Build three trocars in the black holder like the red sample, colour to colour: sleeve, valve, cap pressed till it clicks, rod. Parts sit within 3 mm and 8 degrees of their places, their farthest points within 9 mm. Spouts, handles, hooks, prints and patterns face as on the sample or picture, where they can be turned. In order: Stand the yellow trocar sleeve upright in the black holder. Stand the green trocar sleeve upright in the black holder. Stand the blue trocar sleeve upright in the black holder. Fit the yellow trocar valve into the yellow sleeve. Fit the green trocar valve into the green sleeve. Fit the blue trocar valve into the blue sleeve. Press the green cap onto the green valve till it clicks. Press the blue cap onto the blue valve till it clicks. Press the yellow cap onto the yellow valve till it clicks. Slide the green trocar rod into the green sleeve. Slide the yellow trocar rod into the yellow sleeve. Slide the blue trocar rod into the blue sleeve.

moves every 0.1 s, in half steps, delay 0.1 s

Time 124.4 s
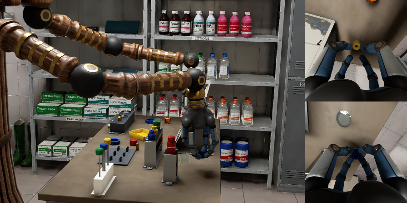C512 R545634640512599501585491449025t500478678i522500677m500523678r477500678e448559585 L556639809510599496425510565039t500529679i529500679m500470679r471500679e445551814

R426438520e486498467
R424438521e489496470
R424438521m499475485e489498478
R424440521e490498482
R424442521e493496485
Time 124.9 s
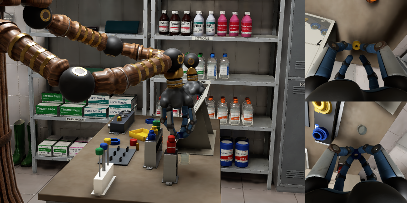C512 R525616646512599501585490449025t500478678i522500677m500523678r477500678e442560573 L556639809510599496425510565039t500529679i529500679m500470679r471500679e446551814

R422444522e496498488
R422446522e502480483
R427456521e506464479
R436470516e508460481
R459494510e505472488
